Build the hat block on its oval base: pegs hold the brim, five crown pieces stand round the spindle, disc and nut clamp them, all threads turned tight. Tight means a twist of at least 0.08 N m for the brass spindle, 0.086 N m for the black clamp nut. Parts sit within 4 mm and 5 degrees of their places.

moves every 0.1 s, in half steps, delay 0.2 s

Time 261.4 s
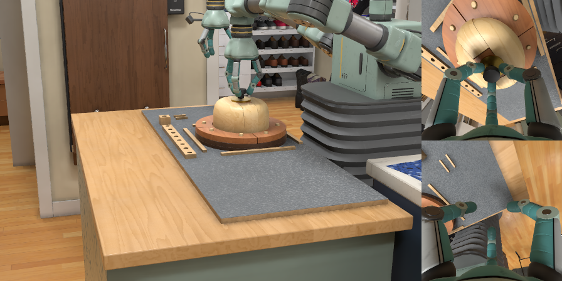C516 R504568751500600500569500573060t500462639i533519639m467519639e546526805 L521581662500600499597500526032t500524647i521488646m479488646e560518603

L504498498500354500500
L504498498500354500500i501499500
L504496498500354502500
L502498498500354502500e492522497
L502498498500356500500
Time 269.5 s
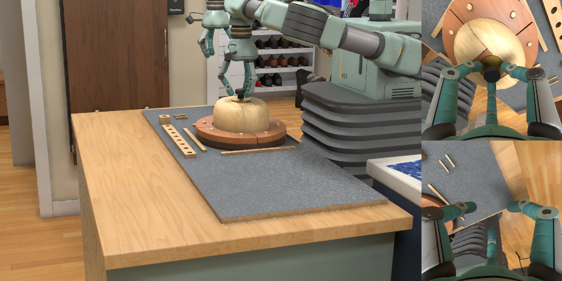C516 R504568751500600500569500573060t500462639i533519639m467519639e546526805 L521581662501600500404501472040t500528647i524486647m476486647e556530601

L504498498500356500500e490534503
L504498498500354500500
L502498498500354500500
L502498500498354500500
L502498500498354500500
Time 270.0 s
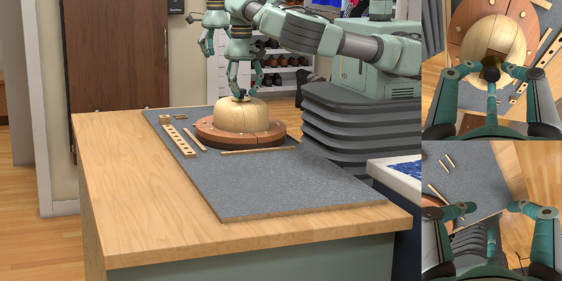C516 R504568751500600500569500573060t500462639i533519639m467519639e546526805 L522581662500600501475501403040t500528647i524486647m476486647e554536601

L502498500500354500500t500495500i496502500m504502500
L502498498500356500500
L504498498500382500500t500495500i496502500m504502500
L504498498500428500500t500495500i496502500m504503500
Lt500495500i496502500m504503500
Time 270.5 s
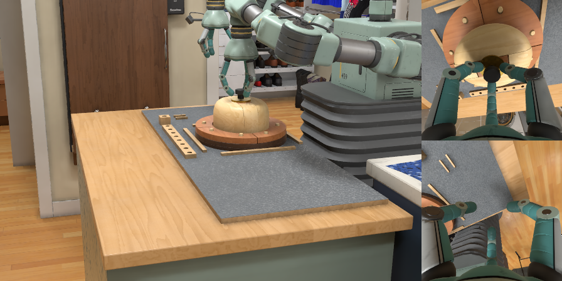C516 R504568751500600500569500573060t500462639i533519639m467519639e546526805 L521581662500600500562500422034t500524647i522488647m478487647e553541602

Lt500501500i498501500m501500500
Lt500495498i493504497m507504497
Lt500489495i487507493m514508493
L502498498t500485493i482510490m519511490
Lt500488495i486508493m515509492
L502496498500508500500t500490496i489506495m512507494
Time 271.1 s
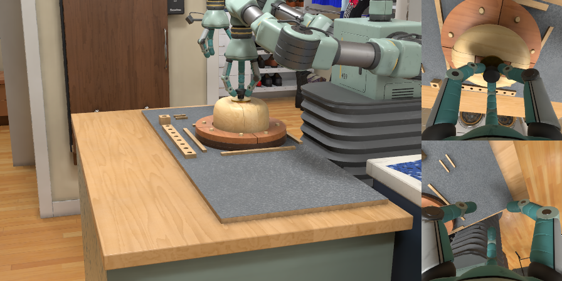C516 R504568751500600500569500573060t500462639i533519639m467519639e546526805 L521581662500600500583500445027t500521646i519490646m481489647e552543602

L502496498500546500500e500496502
L502496498500592500500
L502498498500628502500
L502496498500642502500i488507494m513507494
L504498498500644500500t500488495i486508493m515508493
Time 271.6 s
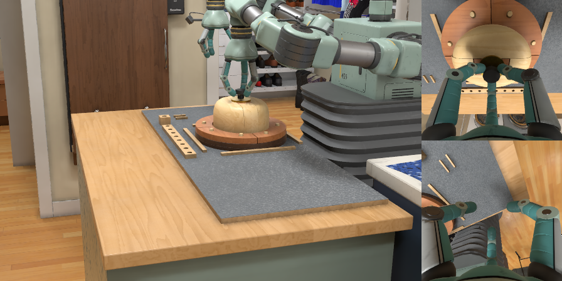C516 R504568751500600500569500573060t500462639i533519639m467519639e546526805 L521581662500600500556500417026t500521646i519489646m481489646e553541602

L504496500500646500500t500487494i484509492m517509491
L502496500500646500500t500486493i483510491m518510490
L504498500502646500500
L504496498500646500500t500486494m517510491
L504496498500646500500e504480502
